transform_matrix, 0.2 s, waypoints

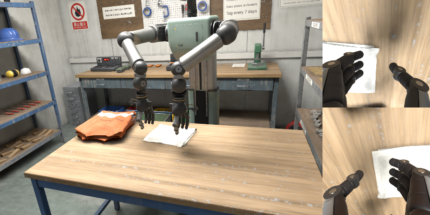R 592 -81 911, 0 3 -100, -100 -2 0, 54, tips 0 -37 145, 23 35 147, 0 35 147, -23 35 147. L 586 127 910, 0 -4 -100, 100 4 0, 54, tips 0 37 145, 23 -35 147, 0 -35 147, -23 -35 147. Base. Camera 1649 657 1449, -81 -48 -33, -49 87 -8
right matrix: 0.023 -1.000 -0.002 0.592 -0.999 -0.023 0.034 -0.081 -0.034 0.001 -0.999 0.911; gripper: 0.054; thumb: 0.000 -0.037 0.145; index: 0.023 0.035 0.147; middle: 0.000 0.035 0.147; ring: -0.023 0.035 0.147
left matrix: -0.037 0.999 0.004 0.586 0.999 0.037 -0.037 0.127 -0.037 0.002 -0.999 0.910; gripper: 0.054; thumb: 0.000 0.037 0.145; index: 0.023 -0.035 0.147; middle: 0.000 -0.035 0.147; ring: -0.023 -0.035 0.147
base: 0.000 0.000 0.000

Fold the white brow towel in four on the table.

right matrix: 0.147 -0.989 -0.005 0.593 -0.989 -0.147 0.030 -0.078 -0.030 0.000 -1.000 0.910; gripper: 0.055; index: 0.023 0.036 0.147; middle: 0.000 0.036 0.147
left matrix: -0.156 0.988 0.001 0.576 0.987 0.156 -0.030 0.125 -0.030 -0.004 -1.000 0.909; gripper: 0.055
